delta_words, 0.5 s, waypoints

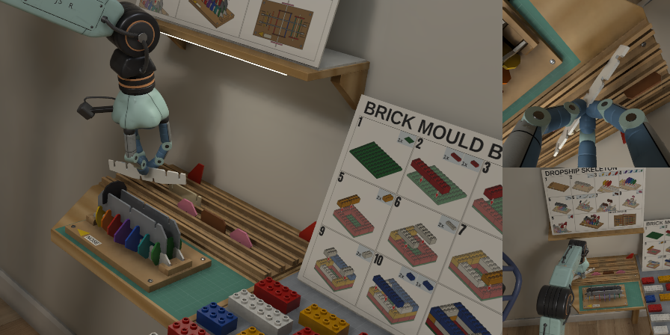R -139 478 1107, 11 98 14, 36 -17 92, 0, tips 0 -8 146, 4 5 146, -5 5 145. Base. Camera 1322, 4 39 92, 99 -10 0

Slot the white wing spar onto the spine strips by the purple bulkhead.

R right 4 up 49 near 72 tipnear 6 ccw 33 open 48t500533475i464477462m535478463 B500500500
